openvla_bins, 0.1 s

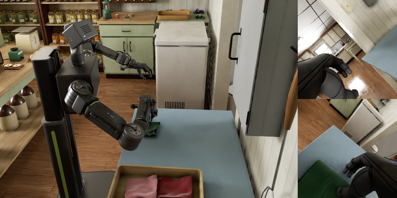R 2 126 1659, 2 90 43, 26 -42 87, 29, tips 12 19 104, 20 60 105, 5 60 105, -8 34 55, -18 33 50. L -9 -144 1859, 50 82 28, -82 35 46, 34, tips 12 -16 104, 20 -62 106, 5 -63 105, -8 -34 55, -18 -33 50. Base. Camera 1675, -3 -88 -47

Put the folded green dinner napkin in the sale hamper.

128 129 129 128 128 128 92 128 128 128 128 128 128 128 128 128 128 128 128 128 128 128 128 128 128 128 128 128 109 128 128 128 128 128 128 128 128 128 128 128 128 128 128 128 128 128 128
